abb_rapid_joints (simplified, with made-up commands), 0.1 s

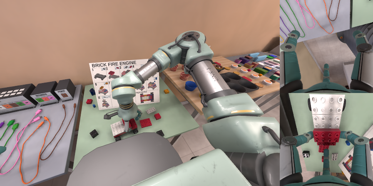R joints 106 18 -109 127 -111 85 -76, 348 -49 71, 1 -3 -100, 92 -38 2, 67, tips 0 -43 145, 38 23 146, -33 19 145. L joints 129 86 -95 131 -126 150 -87, 269 409 230, 0 0 -100, 25 -97 0, 142, tips 0 82 147, 71 -41 147, -71 -41 147. Torso joints 269. Base. Head -18 45. Camera 102 -23 527, 67 -22 -71, -31 -95 0
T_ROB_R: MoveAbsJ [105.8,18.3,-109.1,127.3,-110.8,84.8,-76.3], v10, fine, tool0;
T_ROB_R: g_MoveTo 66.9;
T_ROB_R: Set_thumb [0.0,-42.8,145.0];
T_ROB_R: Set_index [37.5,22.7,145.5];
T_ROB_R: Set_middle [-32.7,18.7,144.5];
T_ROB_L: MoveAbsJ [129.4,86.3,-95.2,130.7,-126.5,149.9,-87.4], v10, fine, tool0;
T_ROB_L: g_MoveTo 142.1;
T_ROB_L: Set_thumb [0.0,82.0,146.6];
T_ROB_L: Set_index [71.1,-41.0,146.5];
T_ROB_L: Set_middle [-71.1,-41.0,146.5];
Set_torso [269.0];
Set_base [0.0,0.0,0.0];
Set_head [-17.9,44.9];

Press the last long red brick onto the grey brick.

T_ROB_R: g_MoveTo 52.0;
T_ROB_R: Set_thumb [0.0,-39.7,144.6];
T_ROB_R: Set_index [34.7,18.5,145.1];
T_ROB_R: Set_middle [-32.2,19.0,143.9];
Set_base [-0.1,0.0,0.0];
